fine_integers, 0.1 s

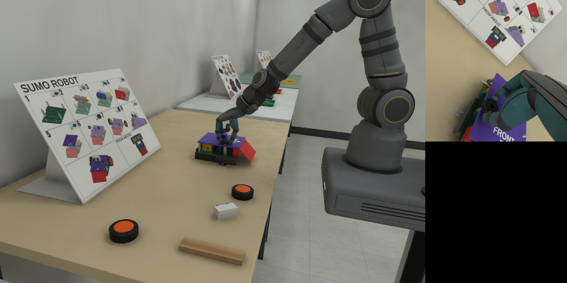R 472 -21 78, 0 0 -100, 99 -13 0, 11, tips 11 22 104, 13 54 106, 6 38 52. Base. Camera 263 868 378, 26 -91 -32, -96 -29 5
47239,-2060,7763,-23573,-20702,2,1075,1072,2239,10407,1315,5385,10576,570,3762,5245,0,0,0

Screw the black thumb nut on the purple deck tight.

47240,-1845,7649,-25327,-18508,123,0,1989,5712,8815,1938,2062,8753,568,3713,5310,6,17,2
